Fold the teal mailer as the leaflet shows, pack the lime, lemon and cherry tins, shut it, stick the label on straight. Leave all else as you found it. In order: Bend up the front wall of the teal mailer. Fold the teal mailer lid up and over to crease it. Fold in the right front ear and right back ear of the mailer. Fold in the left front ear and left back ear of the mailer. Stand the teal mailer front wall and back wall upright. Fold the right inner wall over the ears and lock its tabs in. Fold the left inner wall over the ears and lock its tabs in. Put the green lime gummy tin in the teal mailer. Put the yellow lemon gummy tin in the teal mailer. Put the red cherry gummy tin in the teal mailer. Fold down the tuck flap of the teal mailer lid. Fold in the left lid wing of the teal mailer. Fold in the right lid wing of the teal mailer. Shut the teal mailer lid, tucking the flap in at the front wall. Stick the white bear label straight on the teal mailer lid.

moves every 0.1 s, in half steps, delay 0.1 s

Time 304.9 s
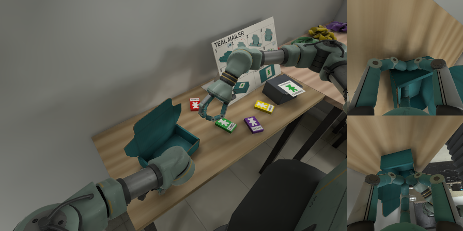C548 R524643375449574456515457411005t500489633i509505632m491505633e624597397 L478669329466590528408462513006t500509629i506499629m486491632e450592266

Lt500499499i499500499m503502498
Lt500501500i501500500m499500500
Lt500502500i502499500m498499500
Lt500503500i503498500m497498500
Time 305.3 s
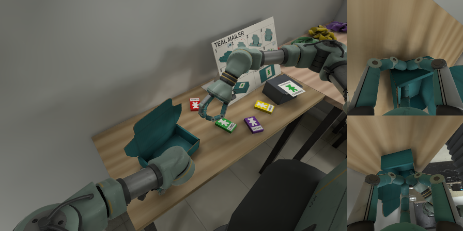C548 R524643375449574456515457411005t500489633i509505632m491505633e624597397 L478669329466590528408462513008t500511630i507499629m485491633e450592266

Lt500504500i504497500m496498500
Lt500510501i511492502m493496500
Lt500510502i511492503m495497500
Lt500507502i508493503m499499500
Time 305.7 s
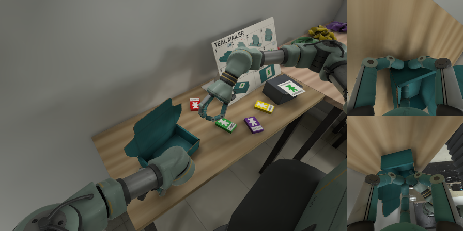C548 R524643375449574456515457411005t500489633i509505632m491505633e624597397 L478669329467590528408462513023t500519630i515494630m479488633e450592266

Li504496502
Lt500502501m501501500
hold
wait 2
R518502508502526482500 L500496497
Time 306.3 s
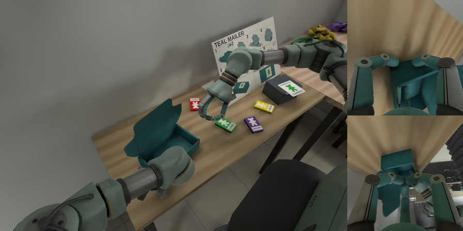C548 R524643375449574456515457411005t500489633i509505632m491505633e624597397 L478669329466590528408462513032t500524633i520488632m479488633e450592266

R538510520502554465500 L500492497
R554514529504576449500 L497480500497502494500
R561516530505586444500 L494466500493504487500
R561516533506590442500 L490456501489506480500
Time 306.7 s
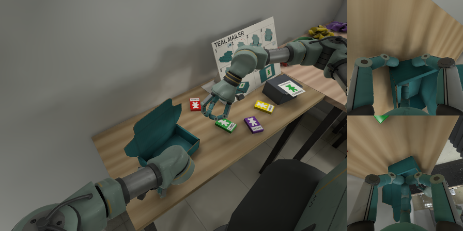C548 R529646378453583470484458410005t500489633i509505632m491505633e627594397 L477668329468590528408463513032t500524633i520488632m479488633e450592266

R560516534505592441500 L489452502488508476500
R558518536505592441500 L489450502491508470500
R558518536505592441500e455460504 L493450501494508464500
R558518536505590441500 L494448500497506462500
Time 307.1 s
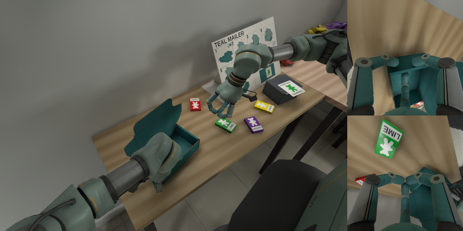C548 R538649384469594488439471426005t500489633i509505632m491505633e626588397 L476662329479595524405474518032t500524633i520488632m479488633e448588261

R556516536506586445500 L493446496498502458500
R540510525505564459500 L481448480503482448500
R524506513 L464450462508460438500
L451454445508442429500
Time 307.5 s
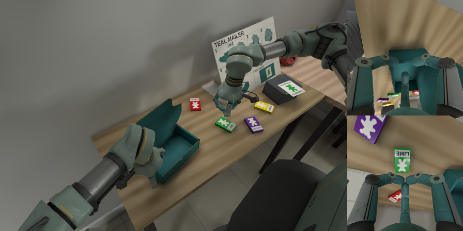C548 R548652390497600499406497465005t500489633i509505632m491505633e620583398 L475653328504597523401500517032t500524633i520488632m479488633e446588253

L444454437509432425500
L443454433509428422500
L444456435509428422500
L444456435509428422500e509536379
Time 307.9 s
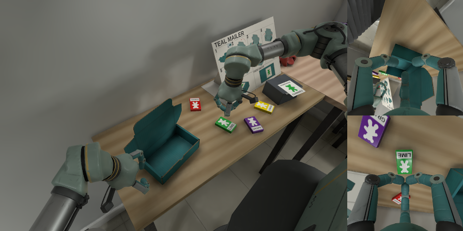C548 R548652390500600500405500468005t500489633i509505632m491505633e618583398 L468646320531589534409538483032t500524633i520488632m479488633e443594232

L448458439508432427500
L460468455506448445500
hold
hold
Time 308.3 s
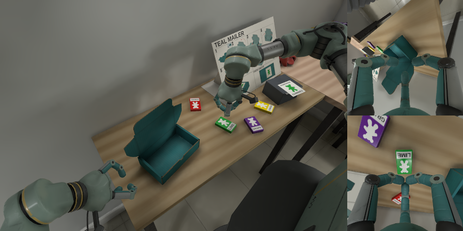C548 R548652390500600500405500468005t500489633i509505632m491505633e618583398 L460640312547573551439568459032t500524633i520488632m479488633e445600213

R503498500
hold
hold
hold
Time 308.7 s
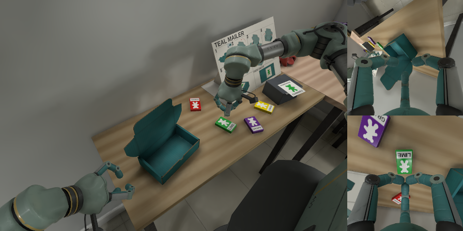C548 R548652390500600500405500468005t500489633i509505632m491505633e618583398 L459640311547571552443570457032t500524633i520488632m479488633e445600211

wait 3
R503498500 L504498499
L506498500
hold
R503498500
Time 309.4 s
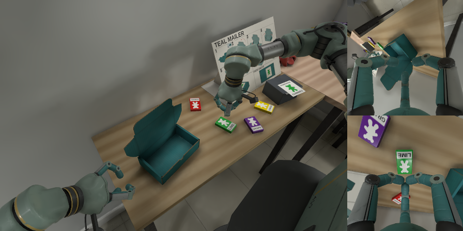C548 R548652390500600500405500468005t500489633i509505632m491505633e618583398 L460640311547571552443570457032t500524633i520488632m479488633e445600211

hold
hold
Lt500502502i503498502m498499502
Lt500514510i513492510m488493510
Lt500532515i531482516m469482515
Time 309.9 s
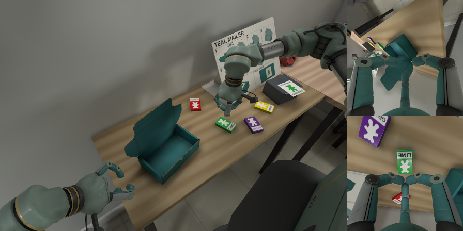C548 R548652391500600500405500468005t500489633i509505632m491505633e618583398 L460640311547571552443570457036t500526634i522487634m478487634e445600211

L501496499t500543512i540477512m460477512
Lt500538504i535480503m465480503
Lt500526498i521488498m478488498
hold
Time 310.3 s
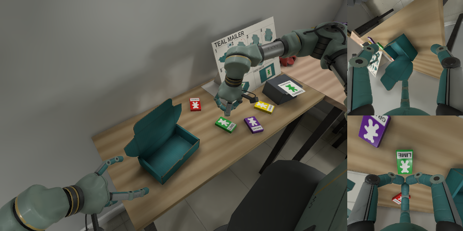C548 R549652391500600500405500468005t500489633i509505632m491505633e618583398 L460640311547571552443570457133t500574649i565463648m435463648e445600211

Li504498499m496498499
hold
Rt500498502i502502503m498501502
Rt500482512i515509512m485509512
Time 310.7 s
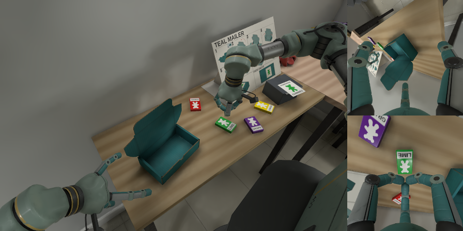C548 R549652391500600500405500468005t500489633i509505632m491505633e618583398 L460640311547571552443570457142t500582646i571459647m429459647e445600211

Rt500456517i538522517m462522517
Rt500442511i551529511m449529511
Rt500450501i545526502m455526501
Rt500471496i528516496m472516496
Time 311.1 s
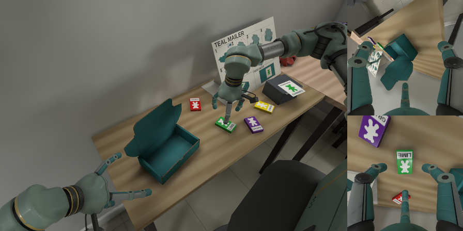C548 R549652391500600500405500468106t500437650i552530651m448530651e618583398 L460640311547571552443570457142t500582646i571459647m429459647e445600211

hold
hold
hold
R503508497t500512500i493496500m507496500
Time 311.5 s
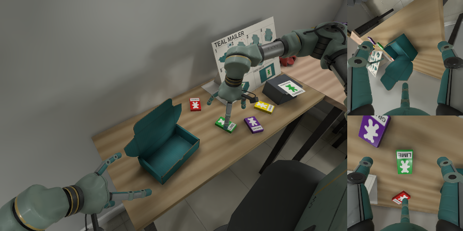C548 R548652391500600500405500468142t500418646i571541647m429541647e618583398 L460640311547571552443570457142t500582646i571459647m429459647e445600211

R503518497499498499500t500515500i489494500m510494500
R504526499i490494500m509494500
R504528499500496500500t500506500i491495500m509495500
R504528499t500504500i490495500m509495500
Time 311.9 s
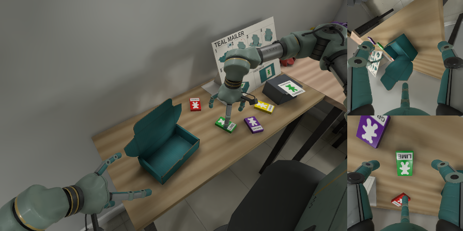C548 R549655391500600500406500467121t500433647i560534647m440535647e618584398 L460640311547571552443570457142t500582646i571459647m429459647e445600211

R503530497500496500500t500505500i490495500m509495500
R503530497t500505500i491494500m509495500
R501530499500496500500t500507500i497498500m509495500
R504530499t500508500i496498500m503498500
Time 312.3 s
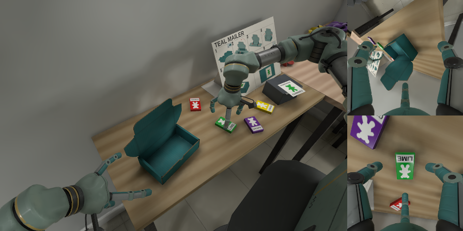C548 R549660390500600500406500465099t500439647i548528647m451528647e618587398 L460640311547571552443570457142t500582646i571459647m429459647e445600211

R503530500t500508500i496498500m503498500
R504534499500498500500t500499500i495497499m505497499
R503536497t500511499i480488497m522488496
R501532499t500502500i499500500m501500500
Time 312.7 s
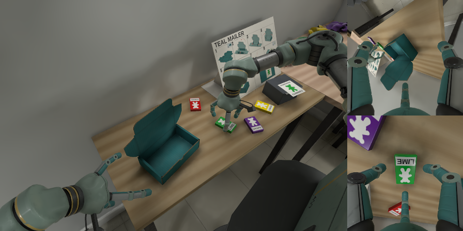C548 R549665391500600499407500464089t500446647i545526647m455526647e618590398 L460640311547571552443570457142t500582646i571459647m429459647e445600211

R501526499t500499500i503502501m496502501
Rt500498500i509505501m490505501
hold
hold
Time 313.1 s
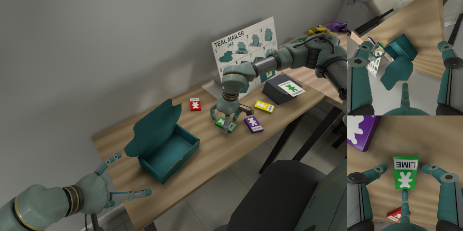C548 R549669390500600499407500464084t500448647i543525647m457524647e617592398 L460640311547571552443570457142t500582646i571459647m429459647e445600211

R501500499m499501500
hold
hold
Rt500504500i496498500m504498500
Rt500512500i490494500m510494500
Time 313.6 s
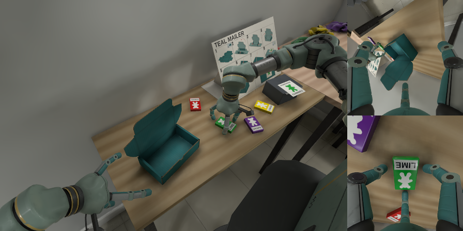C548 R549670390500600500407500464085t500449646i544525647m456525647e617593398 L460640311547571552443570457142t500582646i571459647m429459647e445600211

Rt500512500i490494500m510494500
Rt500512500i490494500m510494500
Rt500512500i489494500m511494500
Rt500512500i489494500m511494500
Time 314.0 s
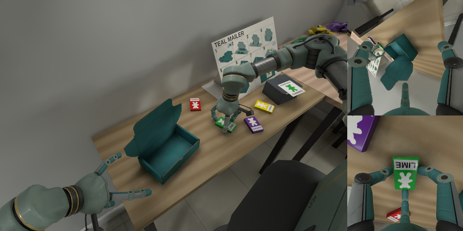C548 R549670390500600500407500464058t500464647i533519647m467519647e617593398 L460640311547571552443570457142t500582646i571459647m429459647e445600211

Rt500502499i496498499m504498499
Rt500506497i490493496m510494496
Rt500512495i484489493m516490493
Rt500514495i484489493m516491494
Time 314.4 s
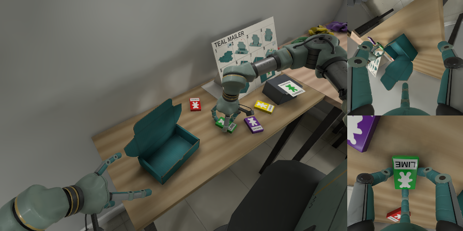C548 R549670390500600500407500464054t500465647i530518647m470517647e617593398 L460640311547571552443570457142t500582646i571459647m429459647e445600211

R501492499
R501472499m514492495
R501448499
R494424497501496501500i485489494m514491495
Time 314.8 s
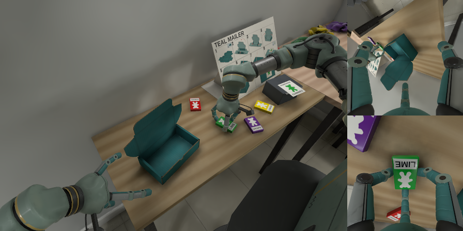C548 R549668390500600500407500464053t500465646i530518646m471517646e617592398 L460640311547571552443570457142t500582646i571459647m429459647e445600211

R483412491501488501500e484446498
R453414479501470501500e452444499
R420422465503452500500
R394434452503438500500
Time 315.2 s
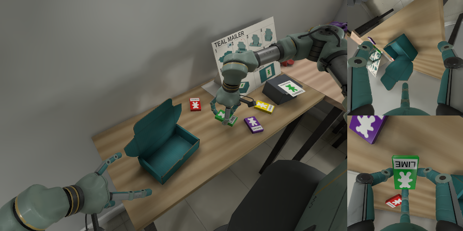C548 R545656389499600500410500456053t500465646i530518646m471517646e616585398 L460640311547571552442570457142t500582646i571459647m429459647e445600211

R380446440504430502500i486488494
R376460427504430502500
R381474417504434502500
R385486407504438502500
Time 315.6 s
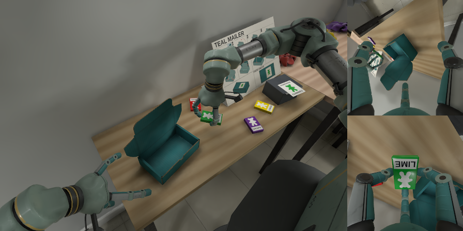C548 R529649382499600502428500431053t500465646i530518646m471517646e598579397 L460640311547571552443570457142t500582646i571459647m429459647e445600211

R388494402503442503500
R390498401503444503500
R390500401501446501500
R395506409501452501500
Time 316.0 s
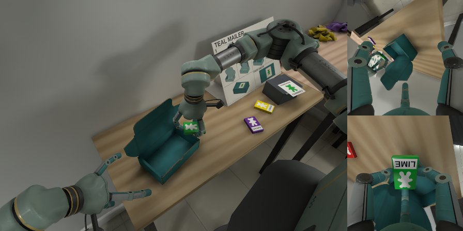C548 R511647367498600503454502411053t500465646i530518646m471517646e578577391 L460640311547571552443570457142t500582646i571459647m429459647e445600211

R400512421501462501500
R410522439501474501500
R422526458i486487494m513491495
R448522477
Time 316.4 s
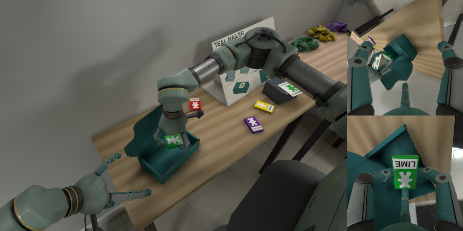C548 R495649354497600503475502403053t500465646i530518646m471517646e560578382 L460640311547571552443570457142t500582646i571459647m429459647e445600211

R473512489
hold
hold
hold
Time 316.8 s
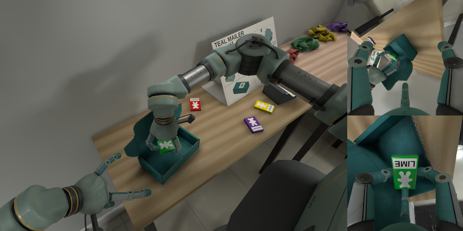C548 R488652351497600503478503402053t500465646i531517646m471517646e554580377 L460640311547571552443570457142t500582646i571459647m429459647e445600211

hold
hold
R501524501
R500552506m512491496
R498576507500498500500
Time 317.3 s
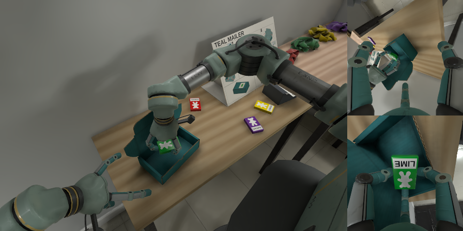C548 R488654351497600503478503402053t500465646i531517646m471517646e554581377 L460640311547571552443570457142t500582646i571459647m429459647e445600211

R497582508
R497568506
R500550503
R501528501
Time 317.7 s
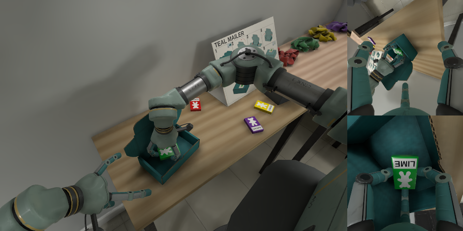C548 R487666353497600503479502402053t500465646i531517646m471516646e552589377 L460640311547571552443570457142t500582646i571459647m429459647e445600211

R503512500
hold
Rt500515496i486487494m511491496
hold
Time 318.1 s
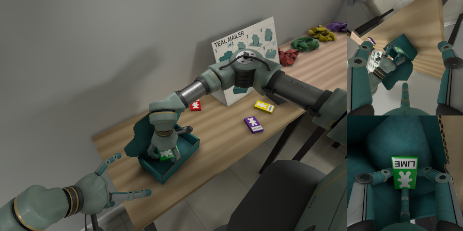C548 R487669353497600503479503402053t500465646i531517646m471516646e552591377 L460640311547571552443570457142t500582646i571459647m429459647e445600211

hold
hold
R515468513t500511497i490490496m508493497
R526442525t500504499i496497499m503498499
R528424526t500499500i501500500m499500500
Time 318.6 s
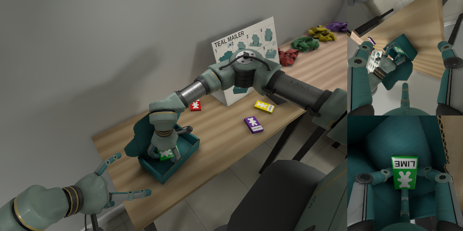C548 R487669353497600503479503402053t500464646i531516646m471516646e552591377 L460640311547571552443570457142t500582646i571459647m429459647e445600211

R522424515t500498500i502501500m498501500
R520426498t500497500i503501500m497502500
R524426494500506500500t500497500i503502500m496502500
R557438520500536500500t500495500i505503500m494504500
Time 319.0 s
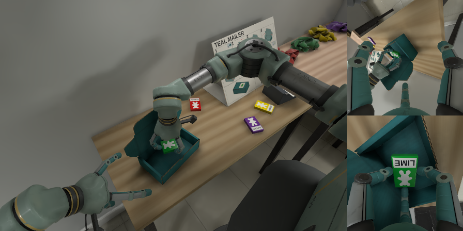C548 R490657356496600503479502402058t500461647i533518647m469517646e557584380 L460640311547571552442570457142t500582646i571459647m429459647e445600211

R596456558497572500500i504503500
R627472592497602500500e622492569
R643482608496618501500e642496569
R647484609496620501500m499501501e648504561
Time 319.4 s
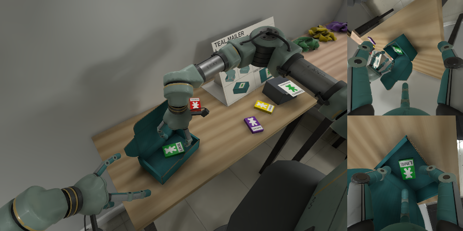C548 R501649362497600504452502412069t500457647i537521646m463521646e568579387 L459640311548571552443570457142t500582646i571459647m429459647e445600211

R647486606496618501500i500501500e653508551
R650490598497608500500
R656496590497594500500
R663502580497580500500
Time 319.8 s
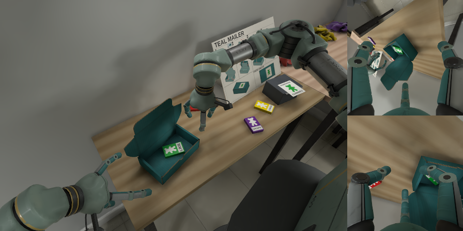C548 R521647377498600503413500451071t500457647i538521646m462522647e592579396 L460640311547571552442570457142t500582646i571459647m429459647e445600211

R666506571497568500500
R669510566497562500500
R669510563499560499500
R669510563499558499500
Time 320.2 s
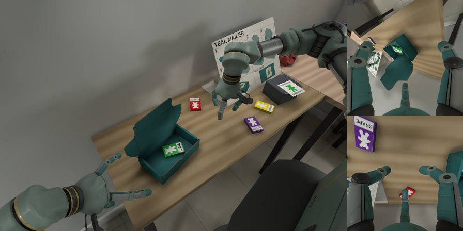C548 R549648391499600502400499496071t500457647i537522646m462522647e619583398 L460640311547571552443570457142t500582646i571459647m429459647e445600211

R669510563499558499500
R669510563499558499500 L501498499
R671510562497558500500
R671510562499558499500
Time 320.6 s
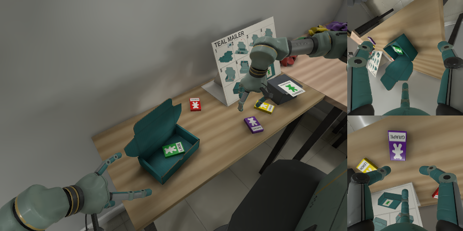C548 R575650401499600501404499528071t500457647i537522646m462522647e645587392 L460640311547571552443570457142t500582646i571459647m429459647e445600211

R662510559499554499500
R619506542499538499500
hold
R525500506500508500500
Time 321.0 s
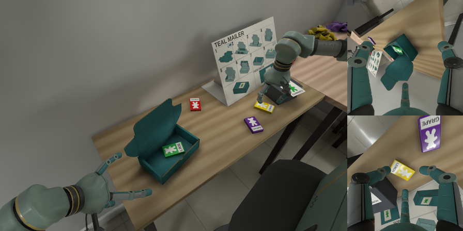C548 R600652410500600500416500554071t500457647i537522646m462522647e664591382 L460640311547571552442570457142t500582646i571459647m429459647e445600211

R506498500
hold
hold
hold
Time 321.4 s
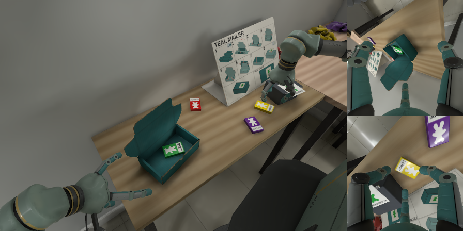C548 R603652412500600499418500557071t500457647i537522646m462522647e666591380 L460640311547571552443570457142t500582646i571459647m429459647e445600211

hold
hold
R499496499
hold
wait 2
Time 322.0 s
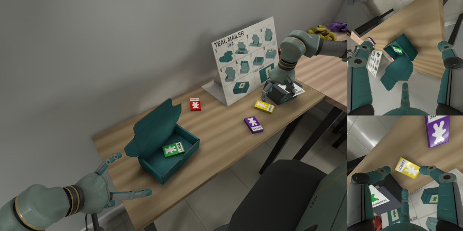C548 R603652412500600500418500557071t500457647i537522646m462522647e666591380 L460640311547571552442570457142t500582646i571459647m429459647e445600211

R501522499t500496500i504502500m497502500
R500546500500496500500t500492500i507504500m494504500
R501568501
R501574504500494500500
R500566503t500499500
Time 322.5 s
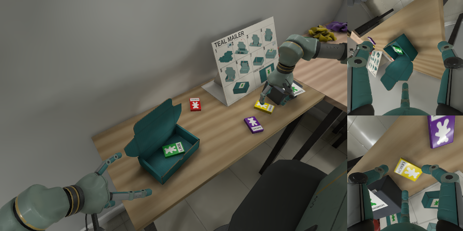C548 R603658412500600499417500556083t500450647i543525647m458525647e666592381 L460640311547571552442570457142t500582646i571459647m429459647e445600211

R500556500
R501540499
R501526499
R501514499
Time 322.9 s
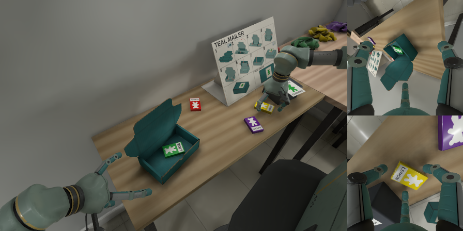C548 R602667413500600499416500555085t500449647i544526646m457525647e664593382 L460640311547571552442570457142t500582646i571459647m429459647e445600211

hold
hold
hold
hold
